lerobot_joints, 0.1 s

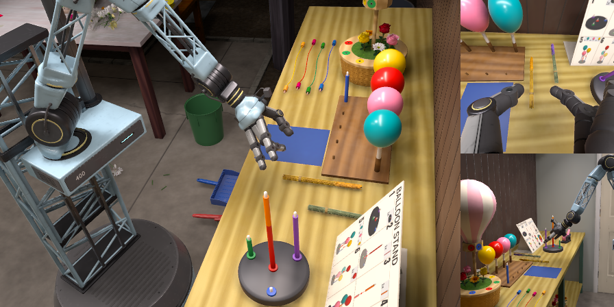R joints -34 25 8 127 55 -28 54, 641 373 990, 72 17 -67, 24 -97 2, 51, tips 0 -38 176, 30 125 157, 0 36 178, -30 121 160. Torso joints 485. Base. Camera 1225 -536 1890, -50 56 -66, 81 58 -12
{"j1.pos": -33.8, "j2.pos": 24.7, "j3.pos": 7.9, "j4.pos": 127.4, "j5.pos": 54.9, "j6.pos": -28.3, "j7.pos": 54.3, "grip.pos": 33, "thumb_x.pos": 0.0, "thumb_y.pos": -38.3, "thumb_z.pos": 175.9, "index_x.pos": 30.3, "index_y.pos": 124.6, "index_z.pos": 157.0, "middle_x.pos": 0.0, "middle_y.pos": 36.0, "middle_z.pos": 177.8, "ring_x.pos": -30.3, "ring_y.pos": 121.1, "ring_z.pos": 160.2, "t1.pos": 485.3, "forward.pos": 0.0, "left.pos": 0.0, "turn_left.pos": 0.0}

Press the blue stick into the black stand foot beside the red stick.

{"j1.pos": -40.0, "j2.pos": 26.2, "j3.pos": 6.1, "j4.pos": 122.7, "j5.pos": 63.8, "j6.pos": -27.8, "j7.pos": 48.0, "grip.pos": 34, "thumb_x.pos": 0.0, "thumb_y.pos": -38.7, "thumb_z.pos": 175.8, "index_x.pos": 30.3, "index_y.pos": 124.4, "index_z.pos": 157.2, "middle_x.pos": 0.0, "middle_y.pos": 35.6, "middle_z.pos": 177.7, "ring_x.pos": -30.3, "ring_y.pos": 124.3, "ring_z.pos": 156.4, "t1.pos": 484.4, "forward.pos": 0.2, "left.pos": 0.0, "turn_left.pos": 0.0}
